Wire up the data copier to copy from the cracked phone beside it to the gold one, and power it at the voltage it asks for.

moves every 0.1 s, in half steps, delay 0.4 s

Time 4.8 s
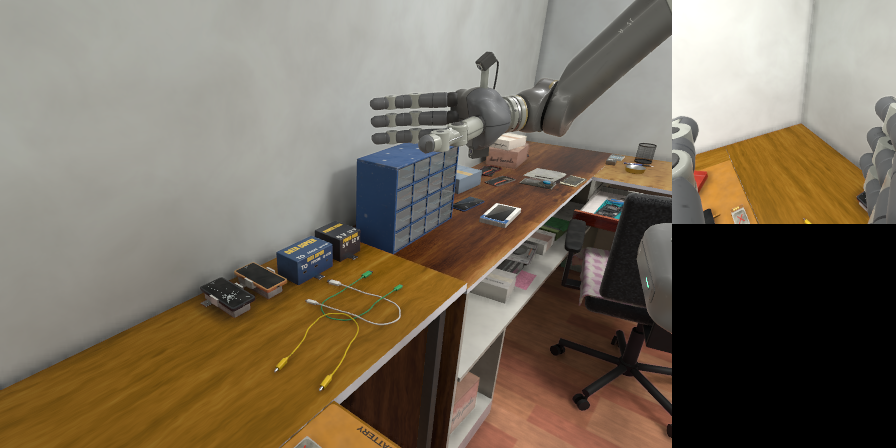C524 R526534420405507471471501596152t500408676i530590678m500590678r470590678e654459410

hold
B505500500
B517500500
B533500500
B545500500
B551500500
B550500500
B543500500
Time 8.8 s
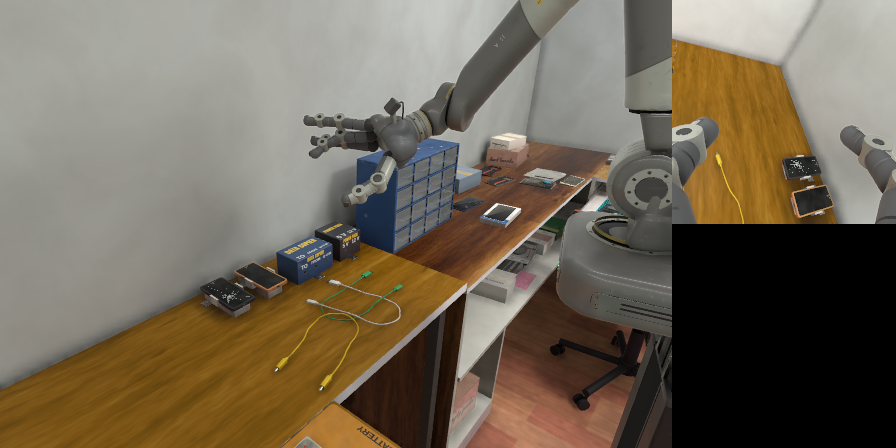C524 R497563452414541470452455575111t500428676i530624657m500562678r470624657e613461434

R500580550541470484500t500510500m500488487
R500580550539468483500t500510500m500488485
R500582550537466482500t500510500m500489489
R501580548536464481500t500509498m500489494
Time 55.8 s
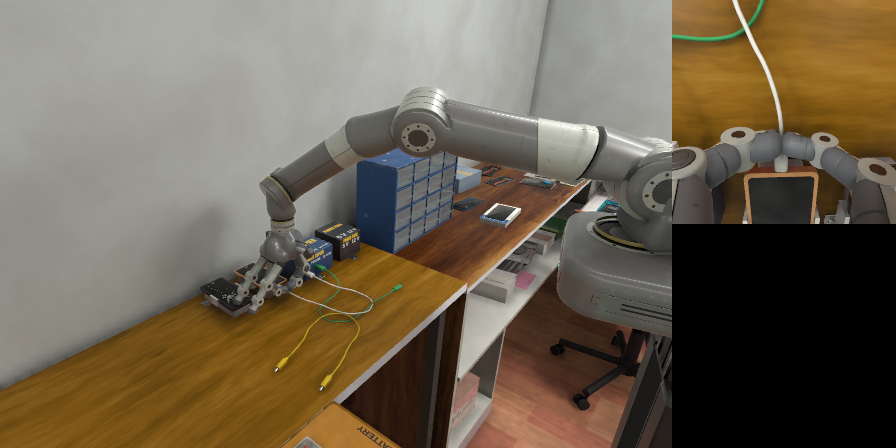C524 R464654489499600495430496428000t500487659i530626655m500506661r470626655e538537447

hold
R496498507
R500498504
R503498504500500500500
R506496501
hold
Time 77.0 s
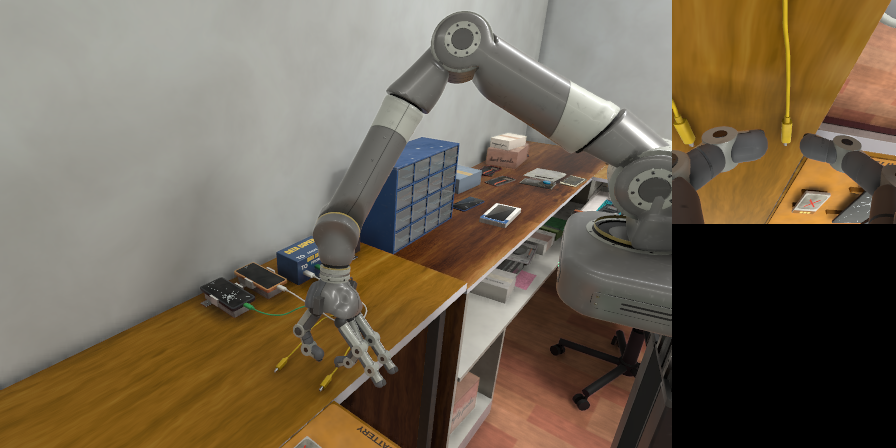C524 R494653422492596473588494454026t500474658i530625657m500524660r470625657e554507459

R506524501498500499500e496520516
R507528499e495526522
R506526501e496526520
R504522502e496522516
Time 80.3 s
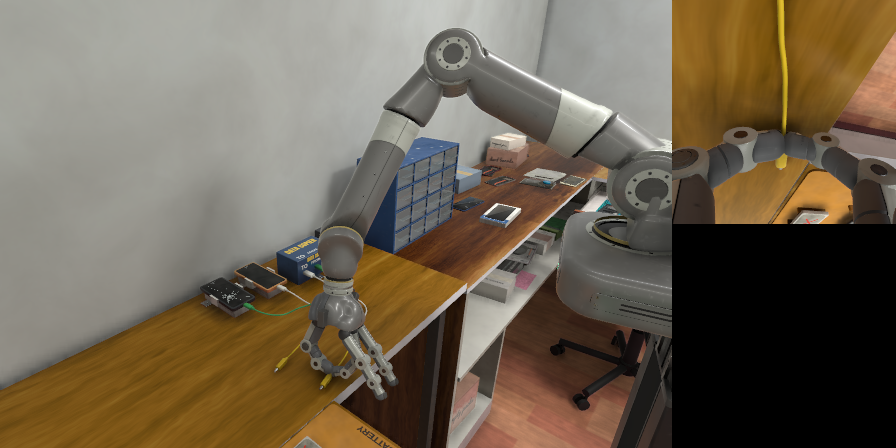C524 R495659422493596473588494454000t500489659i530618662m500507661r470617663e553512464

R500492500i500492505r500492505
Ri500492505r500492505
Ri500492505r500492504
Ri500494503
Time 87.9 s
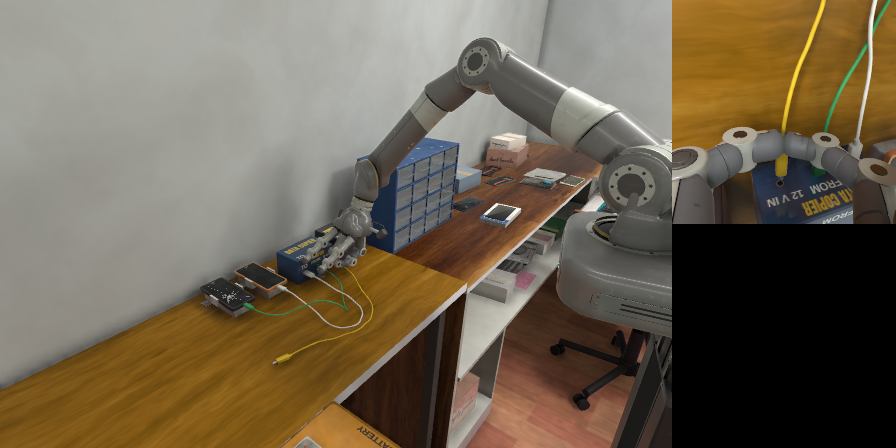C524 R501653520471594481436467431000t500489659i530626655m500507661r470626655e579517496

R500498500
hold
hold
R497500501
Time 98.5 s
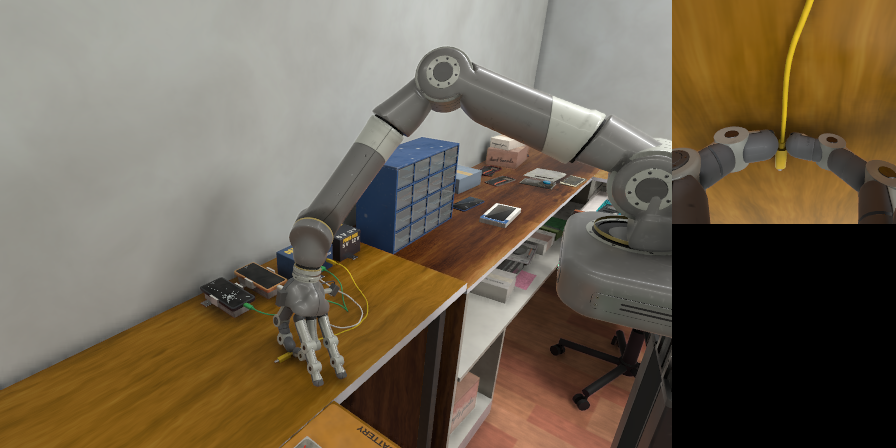C524 R474661438482596478564494423004t500484659i530625657m500510660r470624657e550521466

Rt500505499m500495499
Rt500503497m500494496
Rt500510493i500496503m500484489r500495505
R500496500t500515490i500493506m500476483r500493506
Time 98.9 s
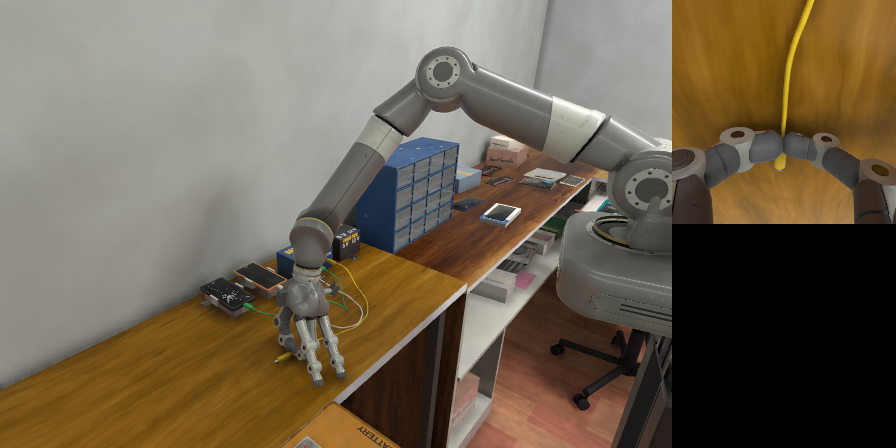C524 R474661438482596478564494423000t500487658i530625657m500508661r470624657e550521466

R500490500t500517489i500492507m500474481r500493506
R500480500i500492506r500492506
R500472500i500492506r500492506
R500466500i500492506r500492506
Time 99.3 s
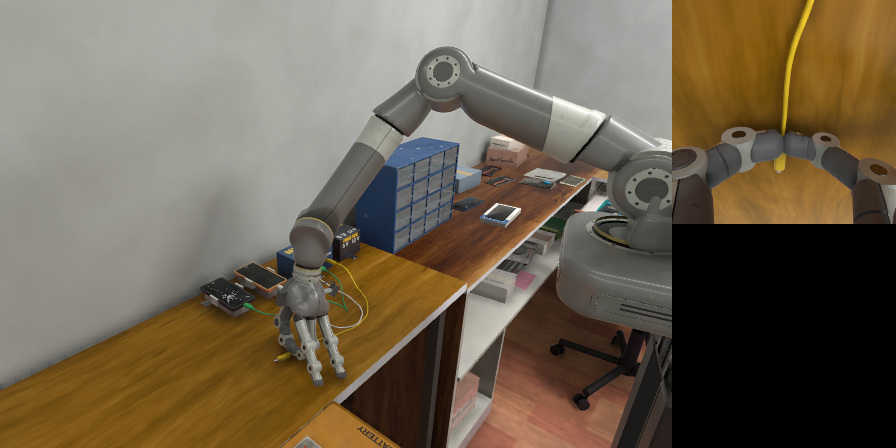C524 R474661438482596478564494423000t500488659i530622659m500507661r470623659e550521466

R501464498i500492505r500492505
R500476500i500492505r500492505
Ri500496503r500493504
Ri500495503r500493504
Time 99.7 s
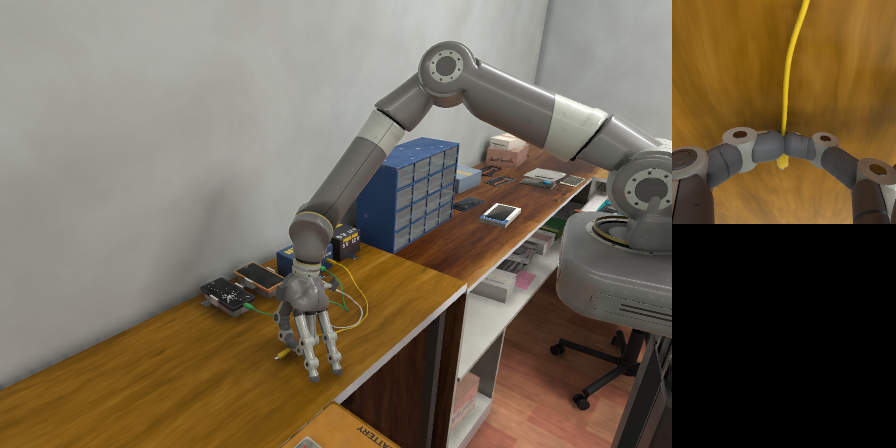C524 R474656438482596478564494423000t500489659i530613666m500507662r470613666e552517466

Ri500496502r500494503
Ri500501499r500495502
Ri500506496r500514491
Ri500506497r500514491
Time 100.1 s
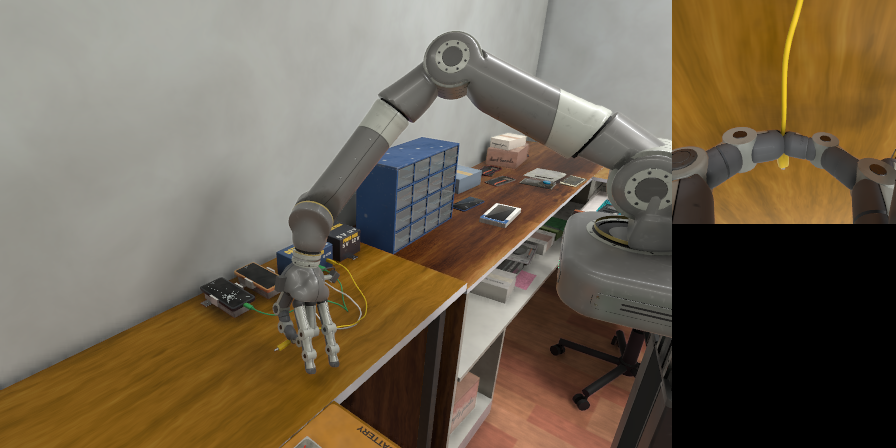C524 R474652438482596478564494423000t500489659i530606671m500507662r470605671e553515466

Ri500506497r500514491
Ri500506496r500513490
Ri500505496r500511491
Ri500506496r500509493
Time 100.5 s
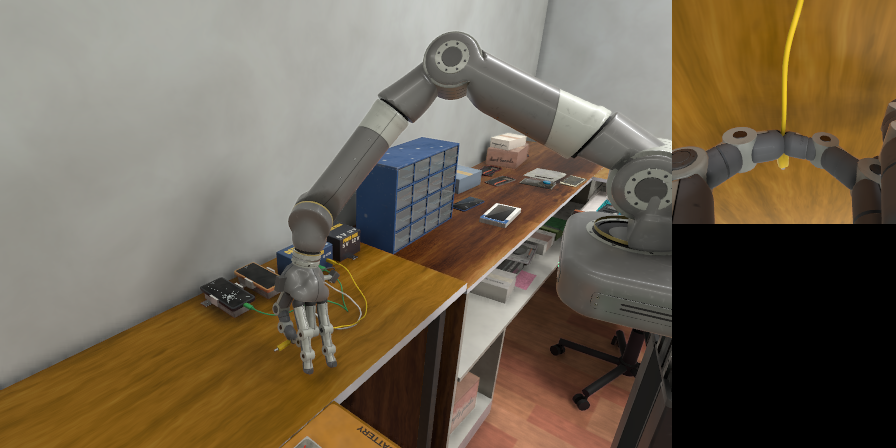C524 R474652438482596478564494423000t500489659i530600675m500507662r470601673e553515466

Ri500506496r500505496
Rr500503497
Ri500506496r500502498
hold
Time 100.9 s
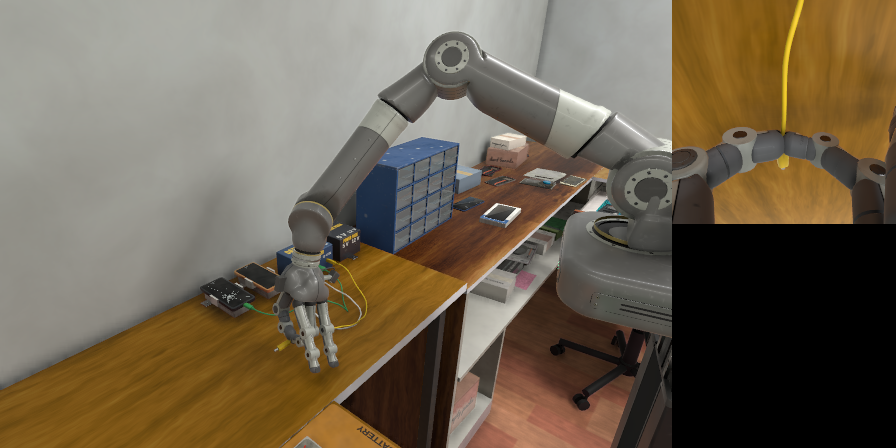C524 R474652438482596478564494423000t500489659i530604673m500507662r470620661e553515466

hold
R518494510500508500500i500505496
R536488522499514497500i500505496
R554482534499520497500i500505496
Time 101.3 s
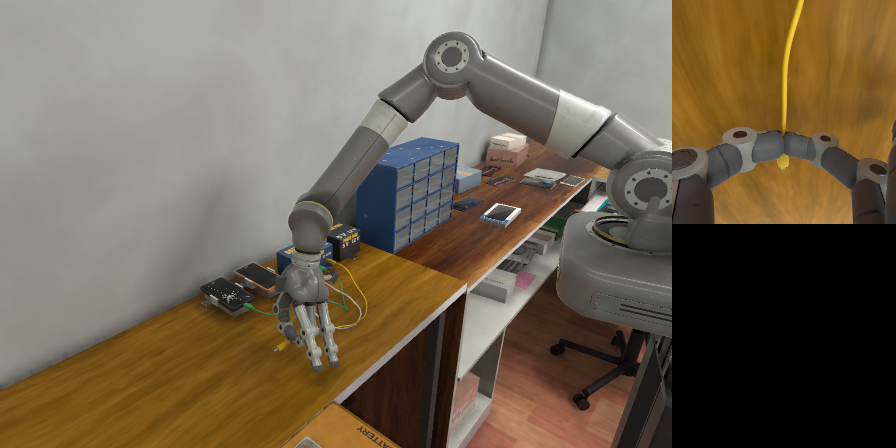C524 R474652438482596478564494423000t500489659i530608670m500507662r470625656e553515466

R565480540500524500500
R575478543500526500500
R579478547499528497500i500505496e547446505
R579478552499530497500i500505496
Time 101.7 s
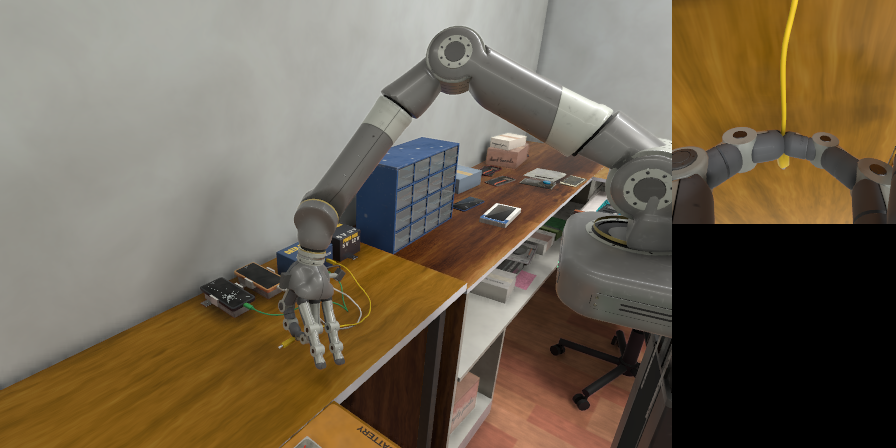C524 R477651441482596479560493420000t500489659i530612668m500507662r470626655e556511467

R577480555499528497500i500505496
R575484559498528499500i500505496
R570488563498528499500i500505496
R565494569498530499500i500505496
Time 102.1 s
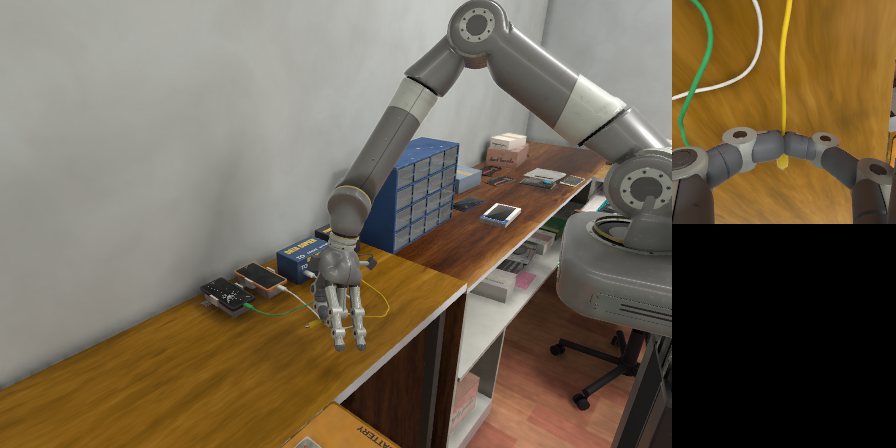C524 R493646450478596483542493410000t500489659i530613666m500507662r470626655e566500469

R560498574497534501500i500505496
R556500576496534500500i500505496
R554502581497534501500i500505496
R550506584497532501500i500505496
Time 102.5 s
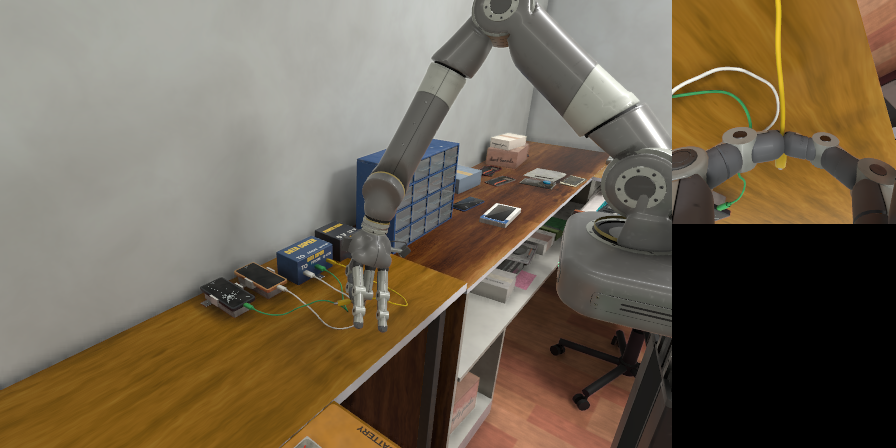C524 R510642463475596487521492403000t500489659i530616664m500507662r470626655e578491473

R546510582497530501500i500505495
R544510586496532503500
R544510586496534503500i500504496
R539510587495536504500
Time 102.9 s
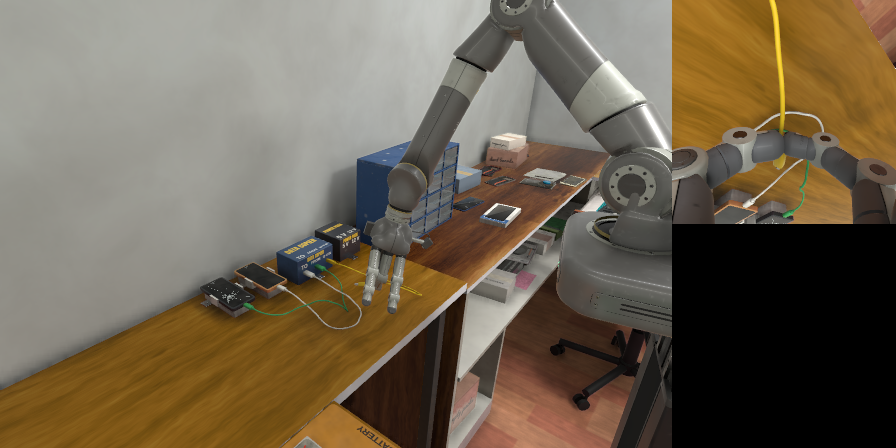C524 R524642483471595492492489401000t500489659i530622659m500507662r470626655e592490482

R529512589495536504500
R518516592495532504500i500504496
R507520592498528504500
R490522590497528505500e498538529
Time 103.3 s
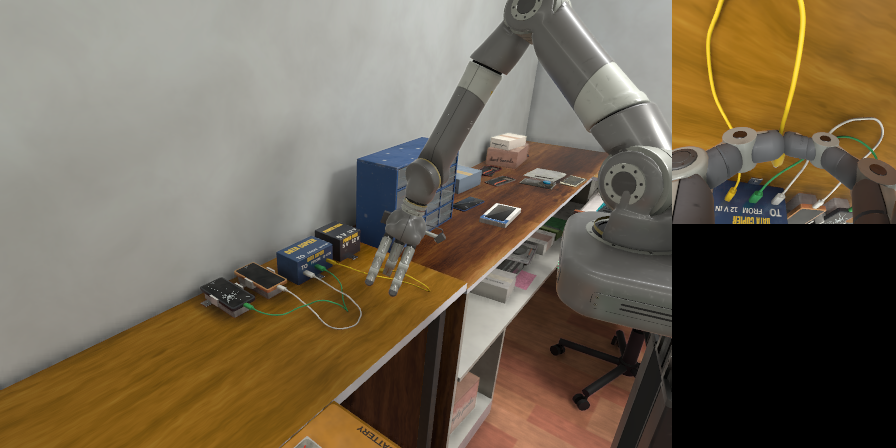C524 R533644500469595496471486405000t500489659i530623659m500507662r470626655e599492489

R476522585495528504500e488540526
R471520575497524505500e485540524
R470516563498518504500e483534518
R468510551499510502500e480530512
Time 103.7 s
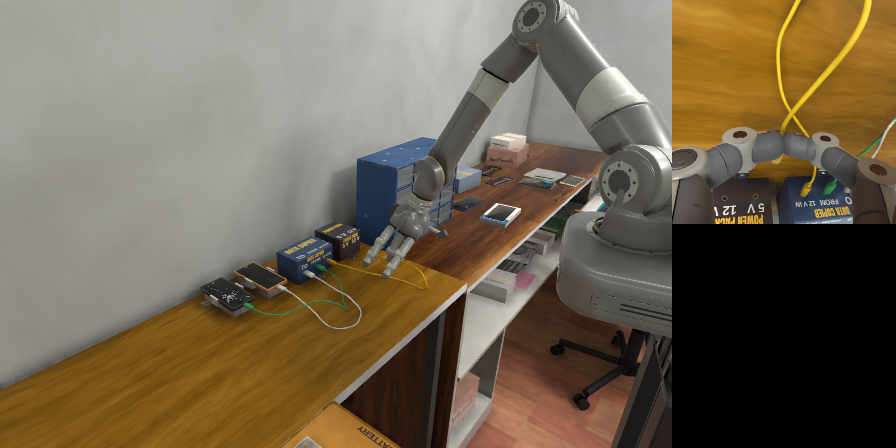C524 R537648520465594501449482416000t500489659i530625657m500507662r470626655e607498497

R466506541
R470504529
R477502522
R487502511
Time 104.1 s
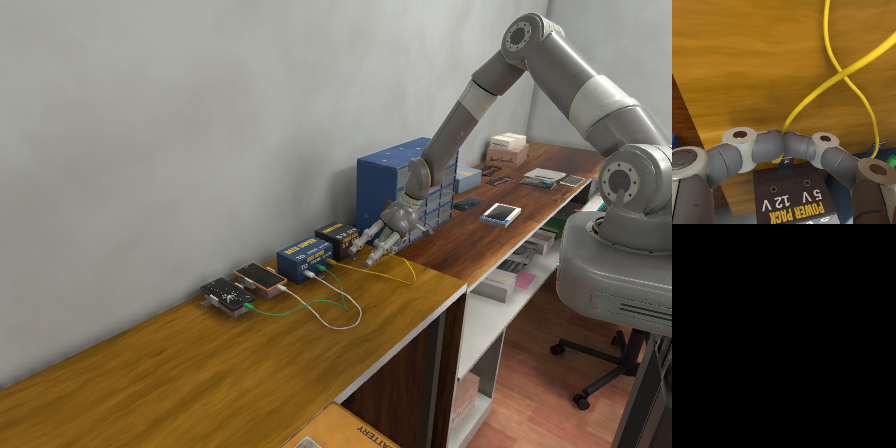C524 R531652537463593504435477428000t500489659i530625657m500507662r470626655e604507503

R496500503502500501500
hold
R500498500
hold
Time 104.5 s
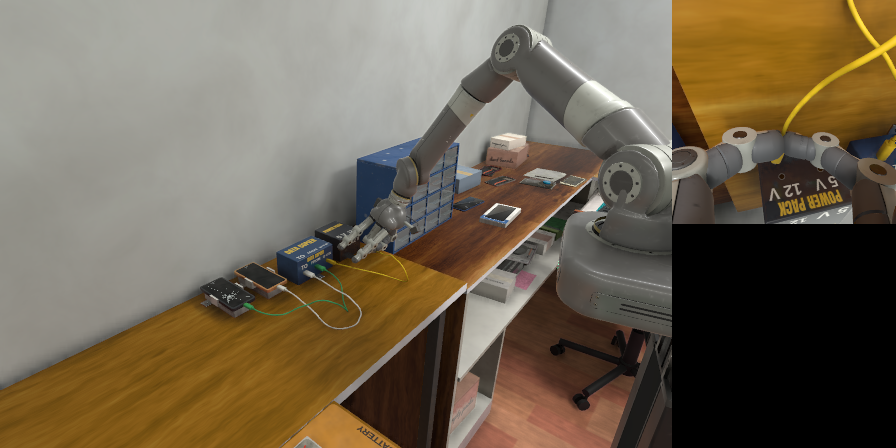C524 R525654544463593505434477429000t500489659i530625657m500507662r470626655e599512504

hold
hold
R498500499506496501500
R498500499511492501500
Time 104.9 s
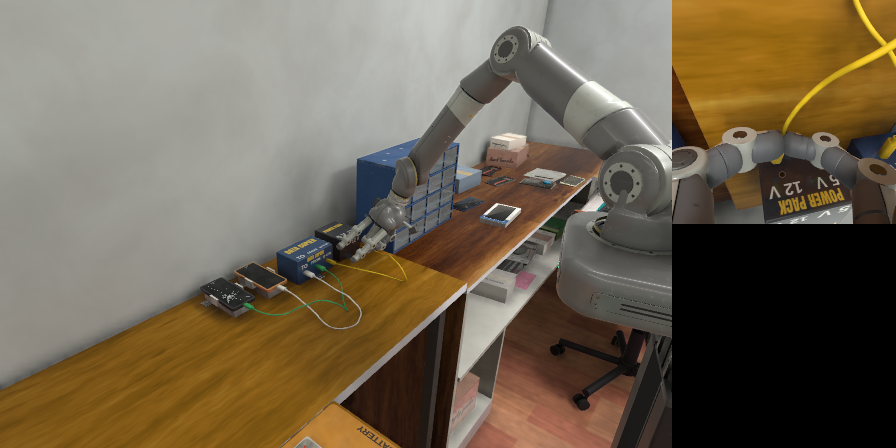C524 R524654545462592505434477429000t500489659i530625657m500507662r470626655e599512504

R498500499511490501500
R498500499512490500500
R500500500513490500500
R498500499513490500500
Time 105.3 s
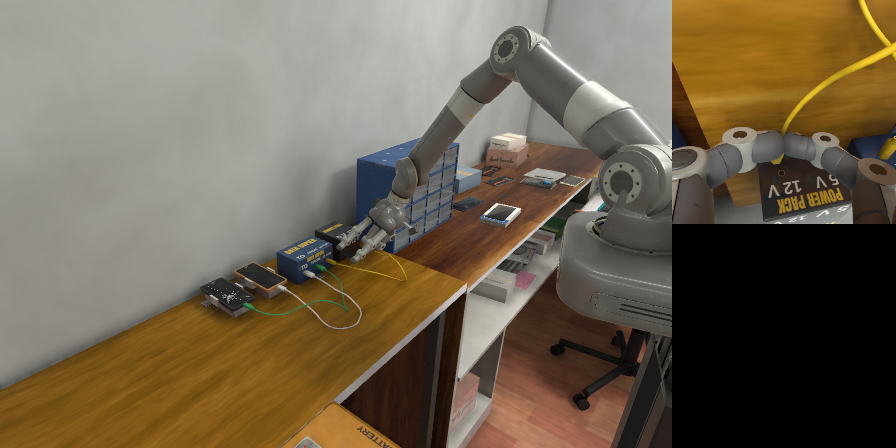C524 R524654545462592507436479426000t500489659i530625657m500507662r470626655e599512504

R498502499513490500500
R497500501511492501500
R500500500506496501500
hold
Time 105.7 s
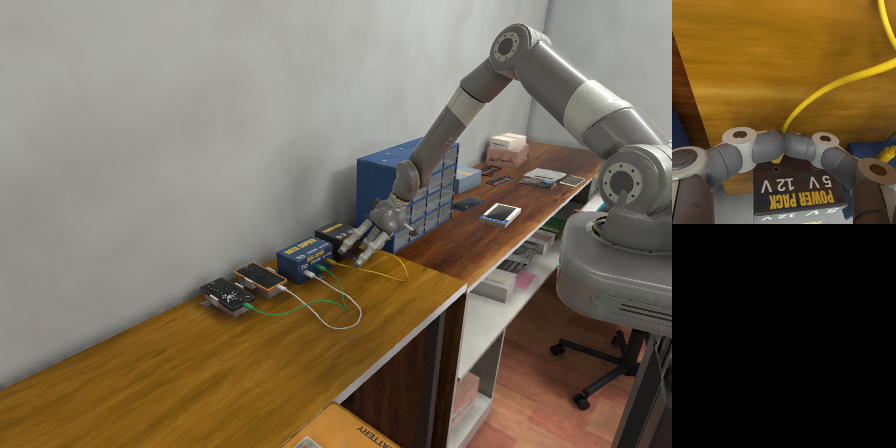C524 R524654545461591513442487419000t500489659i530625657m500507662r470626655e598511503

R500500500
hold
hold
hold
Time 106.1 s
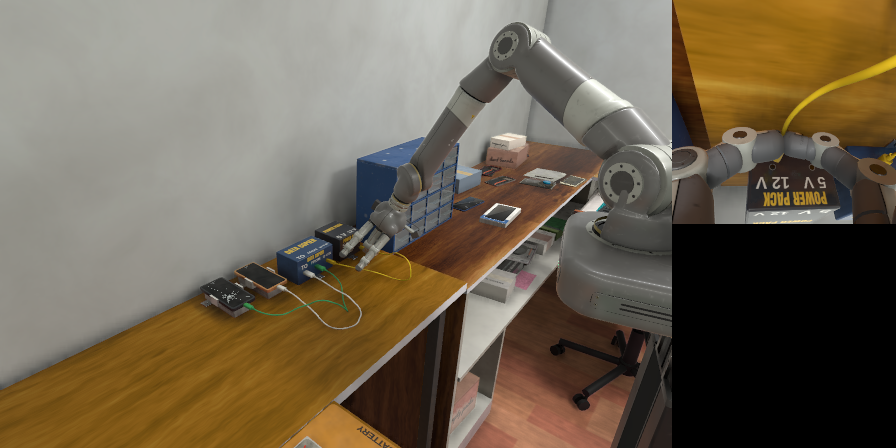C524 R523654545459590517446491417000t500489659i530625656m500507662r470626655e598510502

R502500501503498504500
R502502501505496507500
R502502501507496508500
R502502501505496507500
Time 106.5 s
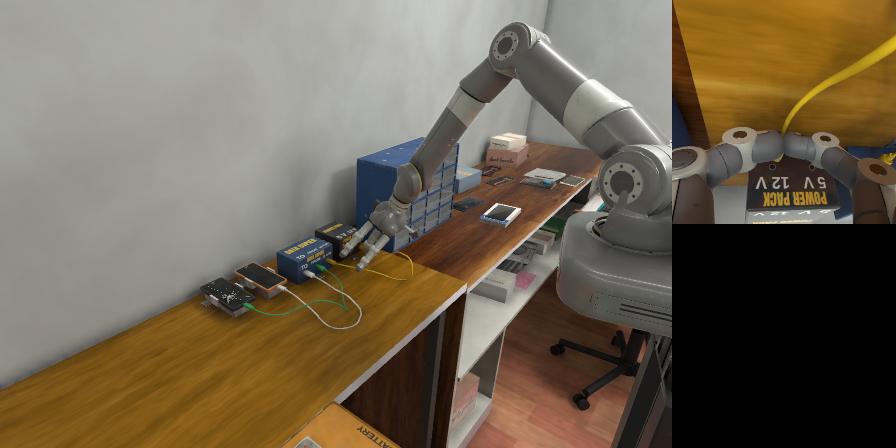C524 R523654545459590517446491417000t500489659i530625656m500507662r470626655e598510502

hold
R502500501501500503500
hold
hold
